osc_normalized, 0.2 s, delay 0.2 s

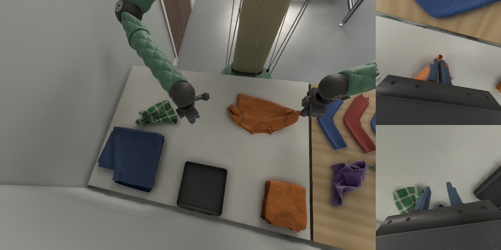R 739 -290 132, 0 0 -100, 70 71 0, 40. L 620 208 97, 0 0 -100, 100 0 0, 5. Base. Camera 1038 -136 881, -32 -19 -93, -21 97 -13

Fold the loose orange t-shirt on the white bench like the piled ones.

[0.000, 0.000, 0.000, 0.000, 0.000, 0.000, 0.28, -0.003, 0.039, -0.038, 0.000, 0.000, 0.000, 1.00, 0.000, 0.000, 0.000]
